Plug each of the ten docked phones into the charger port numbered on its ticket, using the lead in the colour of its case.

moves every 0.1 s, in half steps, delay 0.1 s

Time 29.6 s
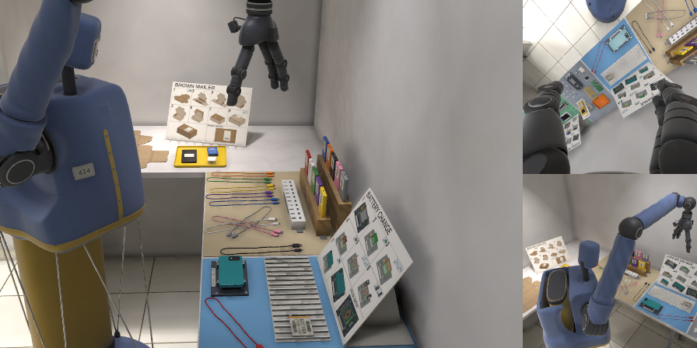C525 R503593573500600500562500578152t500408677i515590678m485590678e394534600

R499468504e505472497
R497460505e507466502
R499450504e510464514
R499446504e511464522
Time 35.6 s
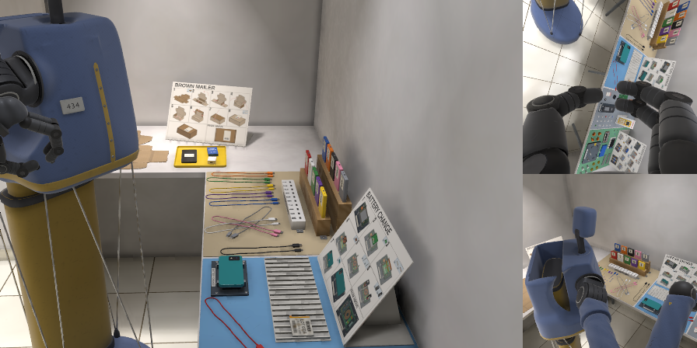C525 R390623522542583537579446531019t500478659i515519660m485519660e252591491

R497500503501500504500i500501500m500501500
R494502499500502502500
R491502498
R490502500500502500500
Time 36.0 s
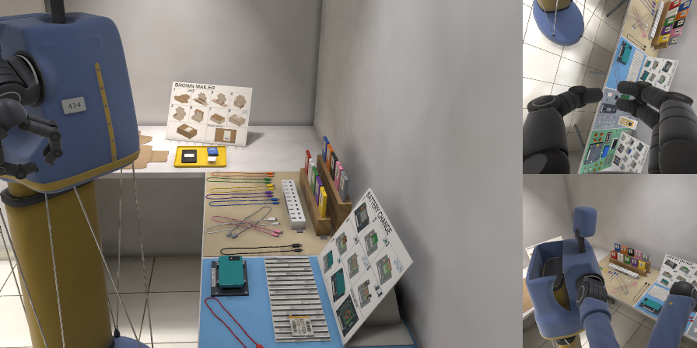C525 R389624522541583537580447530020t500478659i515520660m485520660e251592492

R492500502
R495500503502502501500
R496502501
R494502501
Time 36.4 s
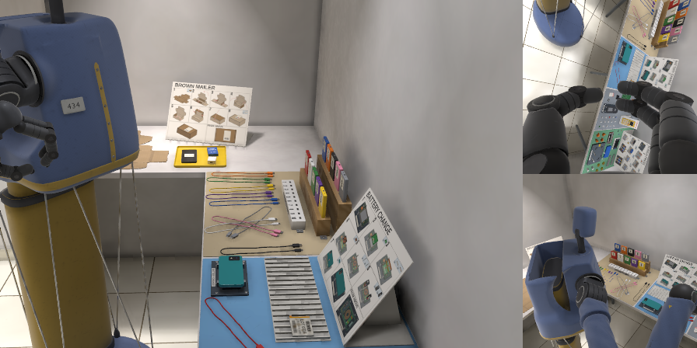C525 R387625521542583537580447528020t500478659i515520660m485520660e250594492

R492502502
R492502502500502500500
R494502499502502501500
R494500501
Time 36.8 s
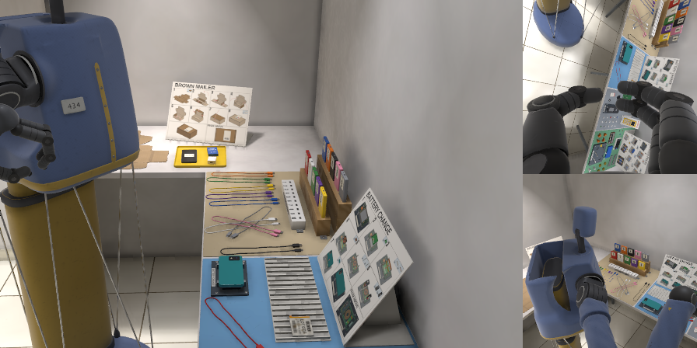C525 R385626521542583537581447527020t500478659i515520660m485520660e249596493

R494500501
R494502501500502500500
R492502502
R492502502502502501500
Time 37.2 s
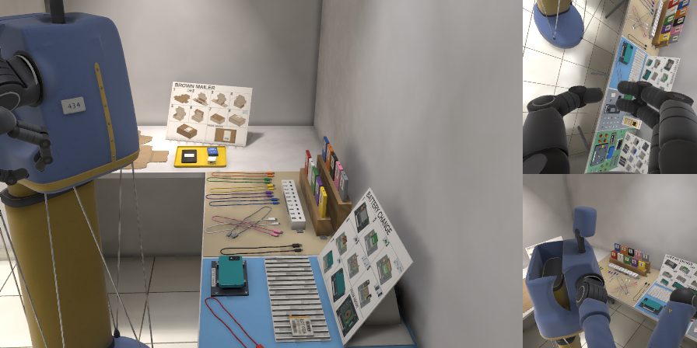C525 R384627520542583538581447526020t500478659i515520660m485520660e248597493

R494502501
R494502501
R494502501500502500500
R492502502
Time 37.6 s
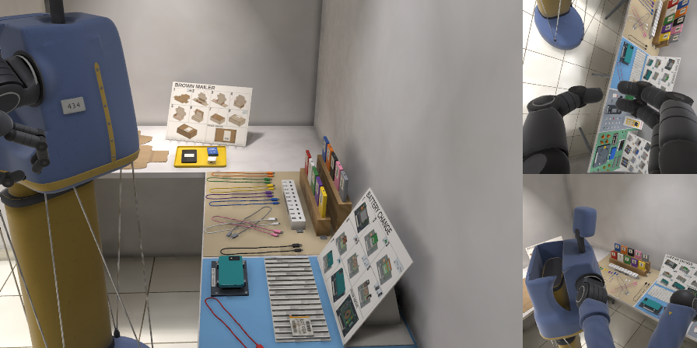C525 R383628519541582538582448524020t500478659i515520660m485520660e247599494

R492500502
R494500501502502501500
R494502499
R494502499
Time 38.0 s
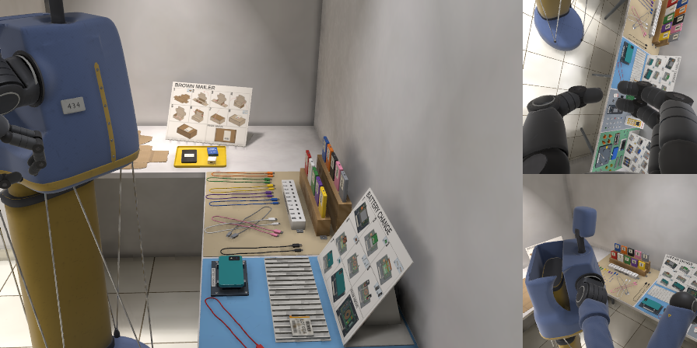C525 R381629519542582539582448522020t500478659i515520660m485520660e246601495

R494502501
R492502502500502500500
R492502502
R494502501502502500500
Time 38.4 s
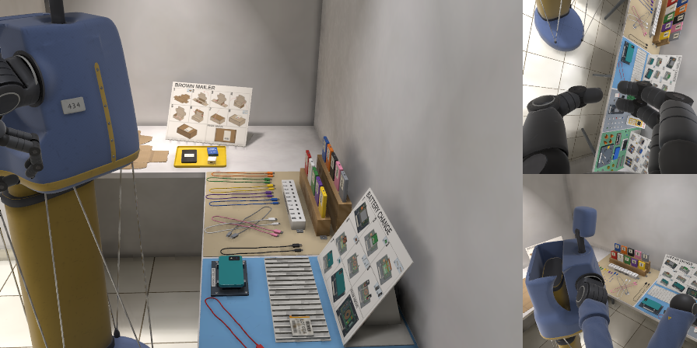C525 R380630518542582539582448521020t500478659i515520660m485520660e245603495

R494502501
R494502501502500501500
R494500501e490504509
R494500501500502502500e486502512
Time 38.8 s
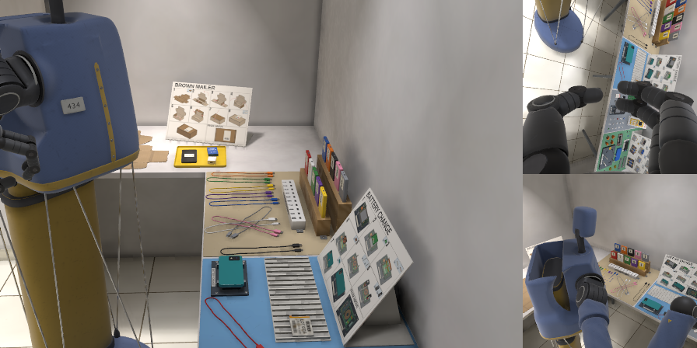C525 R378631517542581540583447520020t500478659i515520660m485520660e244605496

R492504500e484504512
R485506497502504501500e477510516
R480508495502504501500e472508519
R476512494505506503500e471508524
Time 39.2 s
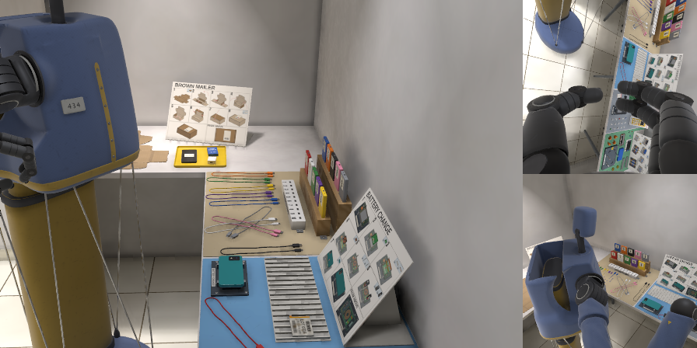C525 R376632517542581540583448518020t500478659i515520660m485520660e242604497

R473512492505506503500e469508524
R476510494505506503500e471504524
R478510495503504503500e476500520
R480510495503504503500e480502519
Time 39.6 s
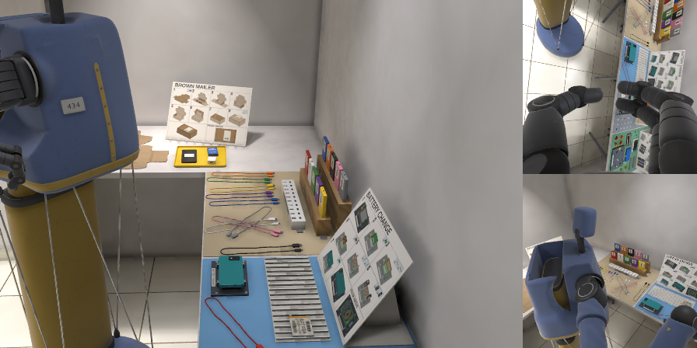C525 R371635514542581541585449513020t500478659i515520660m485520660e236605502

R480510495505504503500e479502522
R478510495505506503500e474502521
R478510495503506503500e479502522
R478510495502504501500e477502522
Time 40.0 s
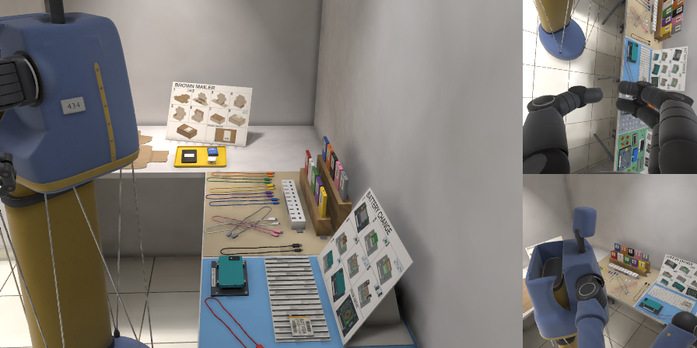C525 R367638512542580543586450508020t500478659i515520660m485520660e232605505

R473514492505506503500e472496527
R462520487508508506500e471490532
R455524482508510508500e467484535
R450526481510512508500e467480541
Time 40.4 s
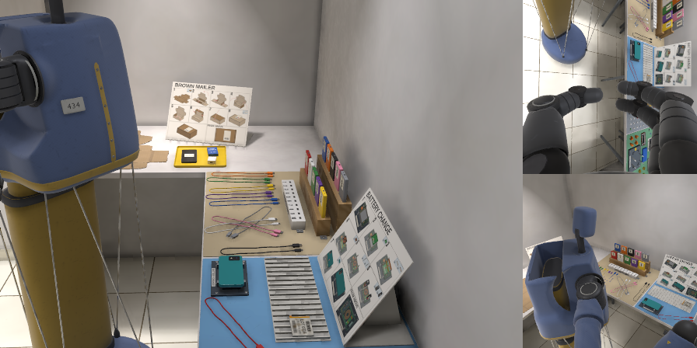C525 R360642509542579544588453501020t500478659i515520660m485520660e227604510

R450526481510512508500e468478539
R450526479509514510500e471478534
R445528476509514512500e477468532
R442528473510516514500e480462529
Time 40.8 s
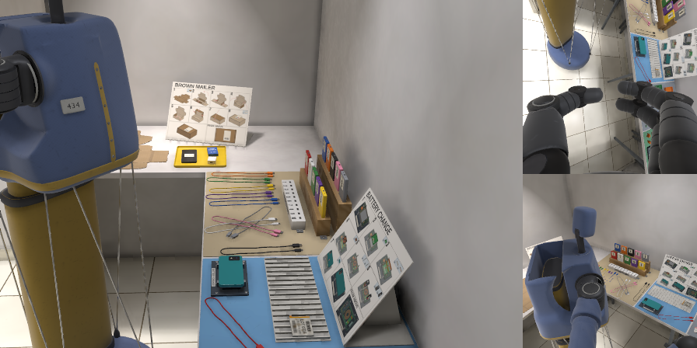C525 R348648503541579546591459489020t500478659i515520660m485520660e220600518

R440528471510516514500e480456529
R440528471510516514500e487458524
R437528470508516517500e492456518
R439526470507516519500e497450513
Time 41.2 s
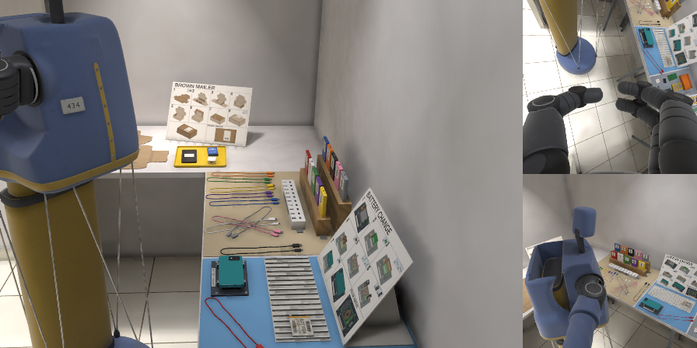C525 R335655496539579548592470475020t500478659i515520660m485520660e216592524

R439526468507516519500e500446510
R438526466507516519500e507446504
R435522462503516520500e513444501
R437522460501516522500e512448499
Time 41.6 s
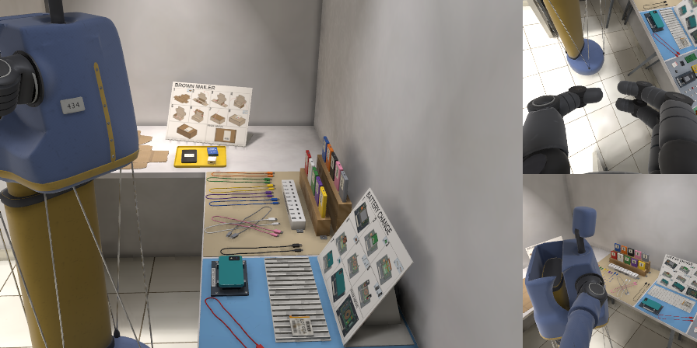C525 R321662488534581548591485462020t500478659i515520660m485520660e216580526

R436522458500518525500e519448493
R427522446494518528500e522450490
R416522432489518531500e522452490
R409520421481516533500e522458490
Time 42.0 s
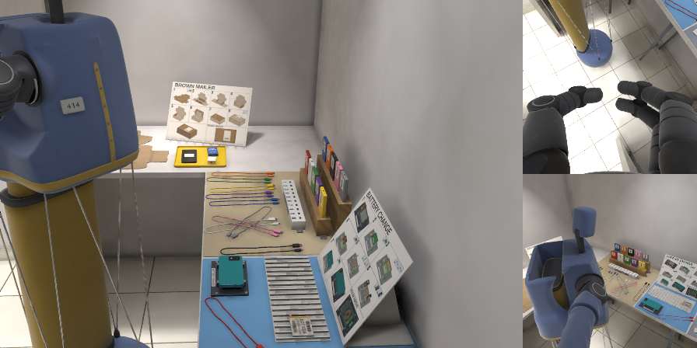C525 R308667478526586544587499451020t500478659i515520660m485520660e220569526

R409516413469510532500
R415510414462506530500e509460510
R432502424461500524500e515432519
R448500437461496518500e518422524
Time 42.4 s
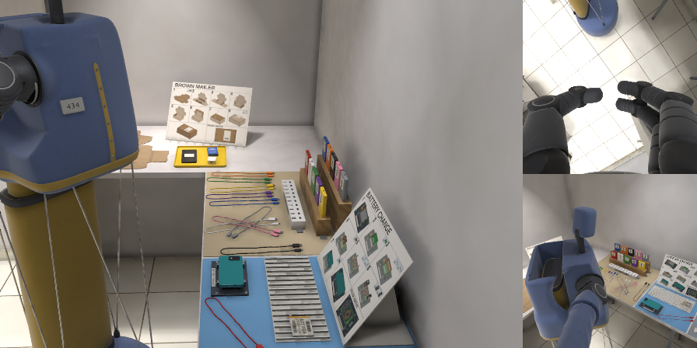C525 R286671455507597522582507443020t500478659i515520660m485520660e223560526

R461498448465494510500e506450525
R473496463473494507500
R486496483
R497498497492498500500
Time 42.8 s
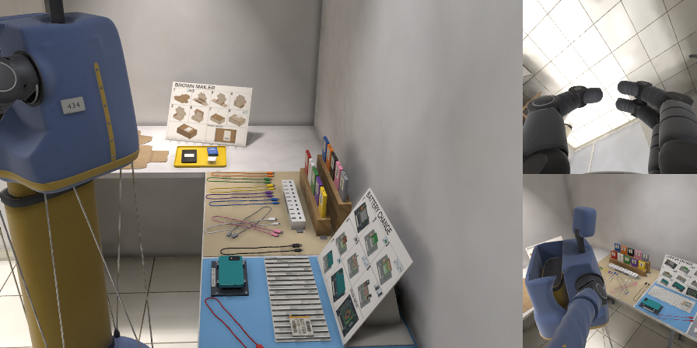C525 R278672444500600502583501445020t500478659i515520660m485520660e225548531

hold
R501496504498500500500
B500500501
B498500506
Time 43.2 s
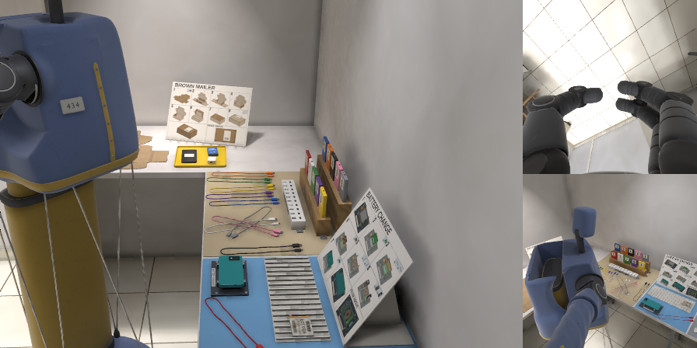C525 R278672444500600500584500445020t500478659i515520660m485520660e224548532

B495499515
B491498524
B488497532
B486496540
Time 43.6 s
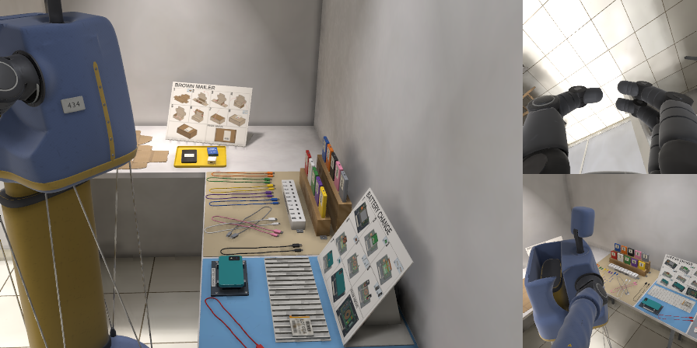C525 R288672441500600500587500450020t500478659i515520660m485520660e228548528

B484496547
B481495555
B479494561
B477493566
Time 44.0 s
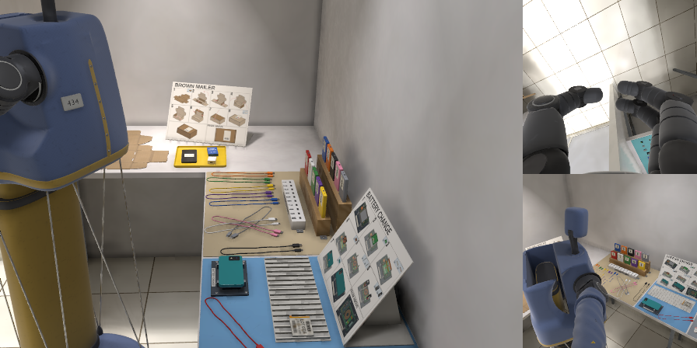C525 R316672437500600500593500464020t500478659i515520660m485520660e242548515

B475493572
B474493576
B473492578
B473492581
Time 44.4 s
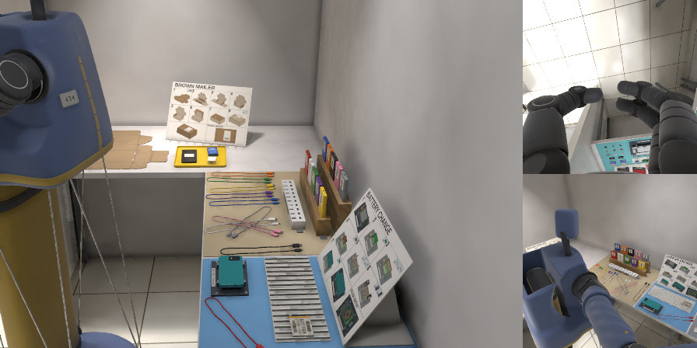C525 R356672439500600500599500485020t500478659i515520660m485520660e266548499

B472492582
B472492582
B472492581
B473492578
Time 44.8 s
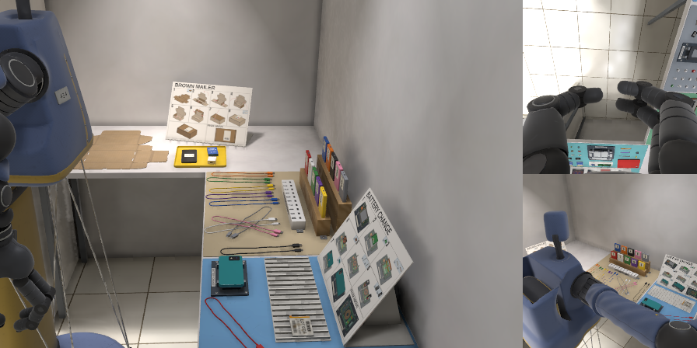C525 R399672452500600500600500510020t500478659i515520660m485520660e298548488

B474492576
B475493572
B477493567
B479494563
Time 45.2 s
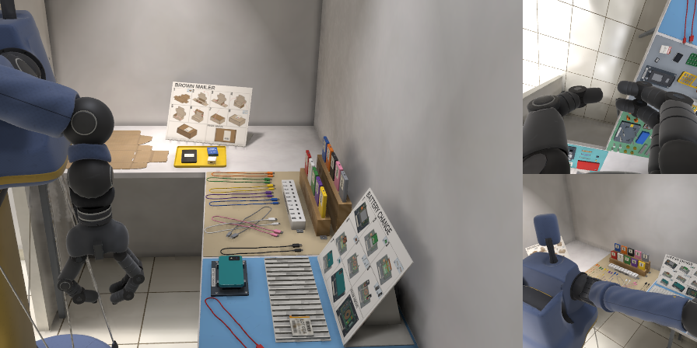C525 R435672472500600500595500532020t500478659i515520660m485520660e329548485

B481495556
B483496549
R497496503 B485496541
B488497533
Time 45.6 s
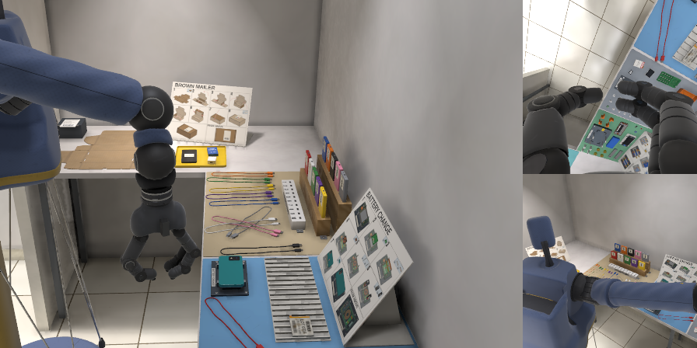C525 R458672492500600500588500547020t500478659i515520660m485520660e352548487

B492498525
B495498517
B497499508
B498501505
